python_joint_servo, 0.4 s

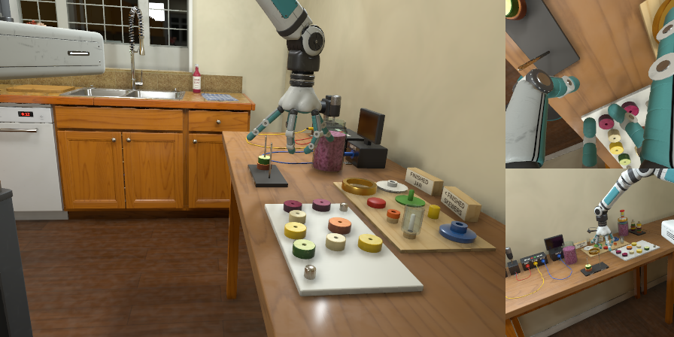R joints -44 60 72 0 49 107, 534 455 128, 0 0 -100, 44 -90 0, 51, tips 0 -34 147, 109 -35 132, 19 27 147, -20 27 146, -113 -37 129. Torso joints 888. Camera 624 -451 341, -21 93 -30, 97 23 5
arm.servo_j([-0.762, 1.043, 1.250, 0.005, 0.847, 1.874])
arm.gripper.move(0.051)
arm.move_thumb(0.000, -0.034, 0.147)
arm.move_index(0.109, -0.035, 0.132)
arm.move_middle(0.019, 0.027, 0.147)
arm.move_ring(-0.020, 0.027, 0.146)
arm.move_little(-0.113, -0.037, 0.129)
torso.move(0.888)

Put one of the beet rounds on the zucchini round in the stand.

arm.servo_j([-0.623, 1.092, 1.245, 0.000, 0.803, 1.739])
arm.move_thumb(0.000, -0.034, 0.146)
arm.move_index(0.113, -0.036, 0.129)
arm.move_little(-0.112, -0.037, 0.130)
